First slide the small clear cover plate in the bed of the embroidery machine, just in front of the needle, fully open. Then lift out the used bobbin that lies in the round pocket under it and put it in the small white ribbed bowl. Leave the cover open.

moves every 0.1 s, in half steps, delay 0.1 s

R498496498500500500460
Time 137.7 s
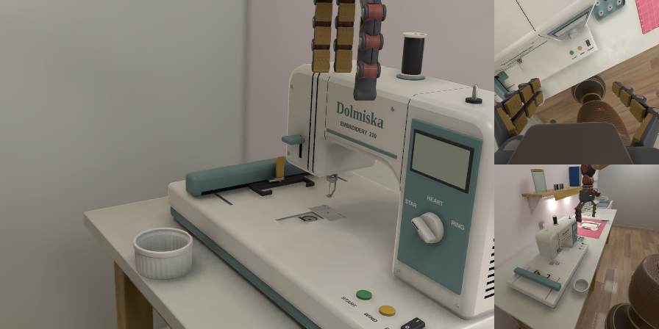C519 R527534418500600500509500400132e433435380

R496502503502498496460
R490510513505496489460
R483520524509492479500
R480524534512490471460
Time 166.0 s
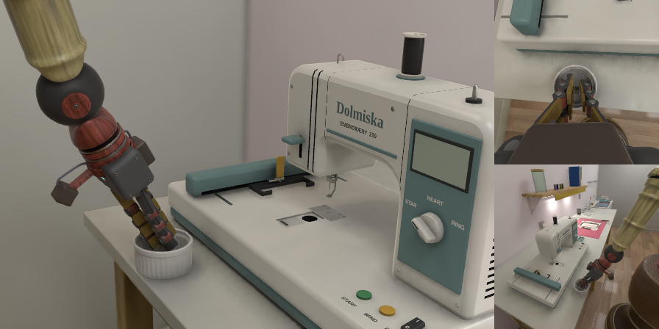C519 R471604472535587536561508421011e422451407

hold
R498498498
R498502498
R498504498
R498504498
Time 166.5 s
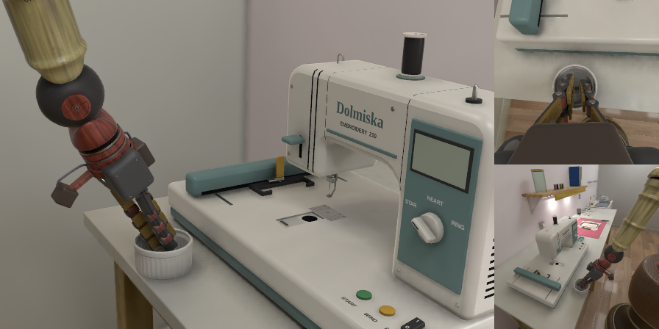C519 R471605472535586536561508421011e422451407

R498504498
R498504498
R498506498
R498506498
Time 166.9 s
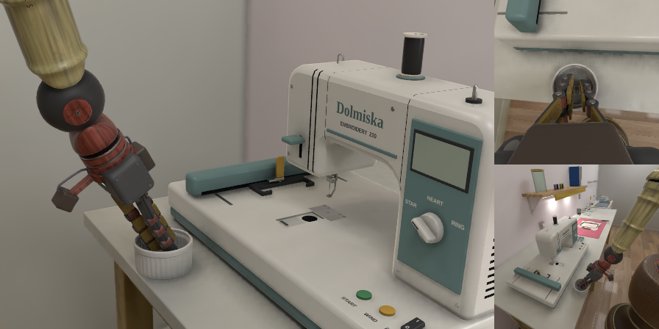C519 R471606472535586536561508421011e423452408

R498496498
hold
hold
hold
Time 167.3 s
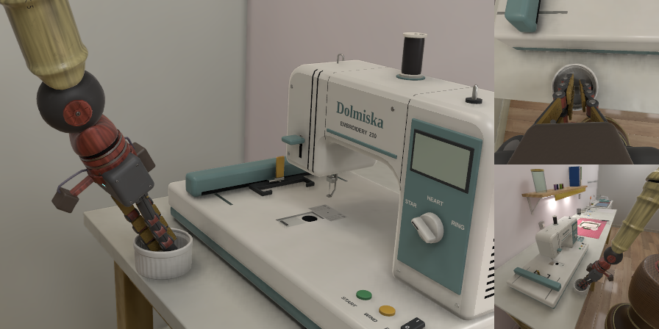C519 R471607473535587536561508421011e423453408

hold
hold
R499498496500500500506
hold
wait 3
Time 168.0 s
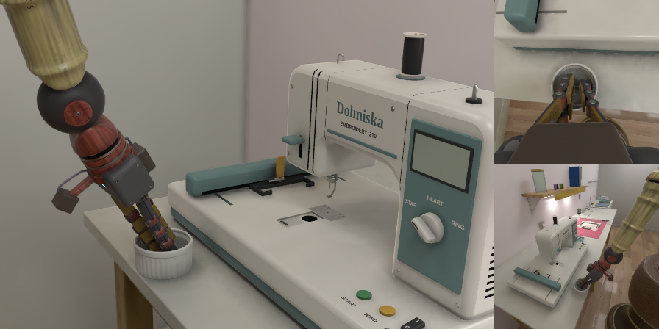C519 R471607472535587536561508421012e423453408

hold
hold
R498488498
R498476498
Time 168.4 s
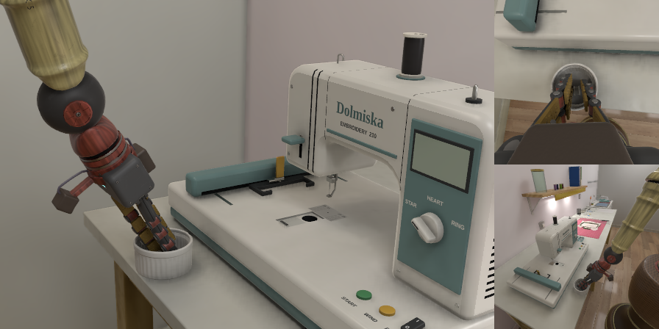C519 R471607472535587536561508421017e423453408

R498458498
R498442498500500500528
R498426500
R500416500
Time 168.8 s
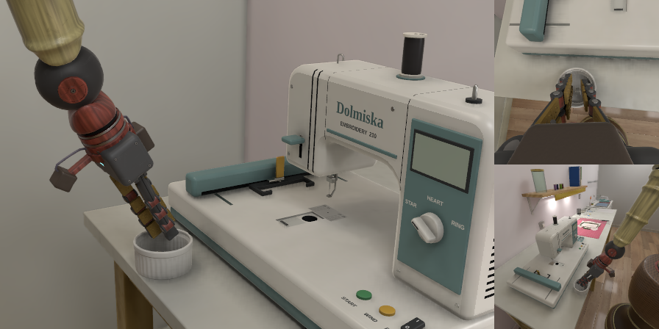C519 R471597472535586536561508421017e421447405

R500422498
R500438498
R498462498
R498484498
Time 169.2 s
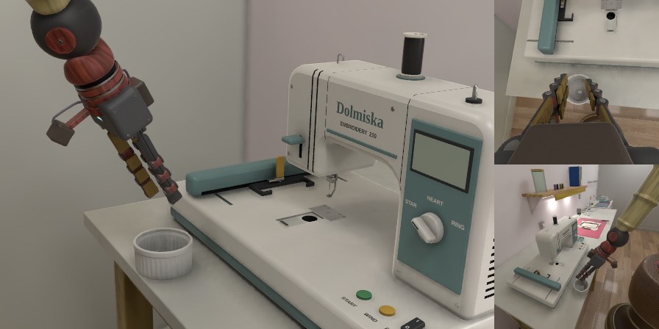C519 R471582472535586536561508421040e418434401

hold
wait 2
R498496498
hold
hold
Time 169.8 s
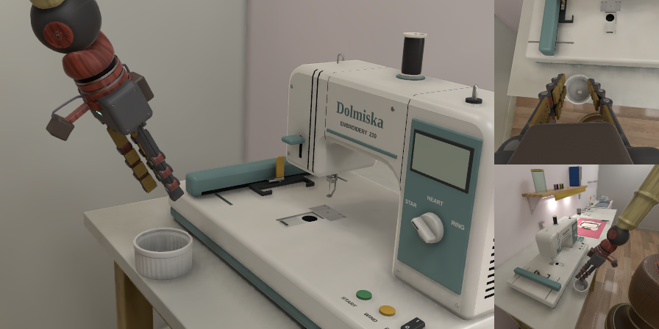C519 R471581472535587536561508421045e418433400

hold
hold
hold
hold
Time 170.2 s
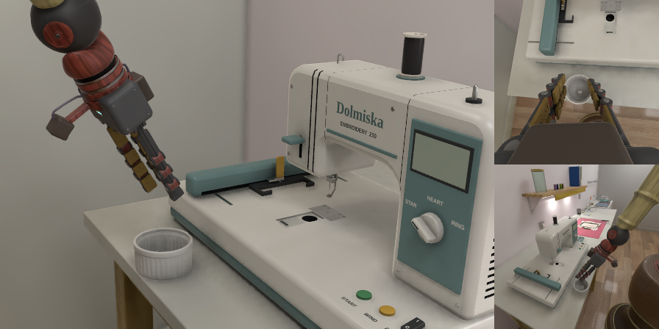C519 R471581472535587536561508421045e418433400

hold
hold
hold
hold
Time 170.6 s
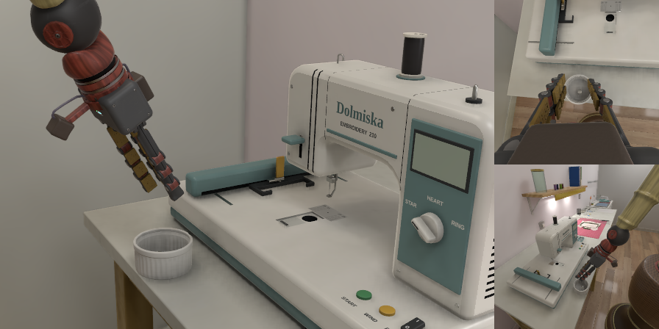C519 R471581472535587536561508421045e418433400

done
